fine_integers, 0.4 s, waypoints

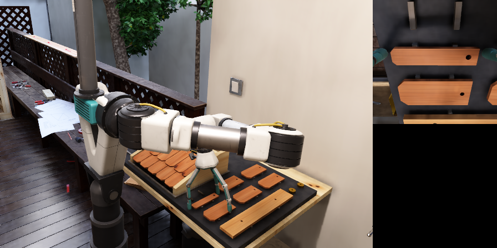R 315 -238 53, 1 -26 -96, 87 -47 13, 160, tips 0 -86 199, 75 43 200, -75 43 199. Base. Camera -375 -882 764, 60 70 -39, 77 -64 3
31503,-23832,5275,25035,14675,-1880,15979,0,-8617,19926,7479,4272,19973,-7494,4338,19943,0,0,0

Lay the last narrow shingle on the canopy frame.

31495,-23828,5281,25032,14682,-1877,14657,0,-7617,19926,6587,3780,19978,-7496,4362,19962,0,-10,-1
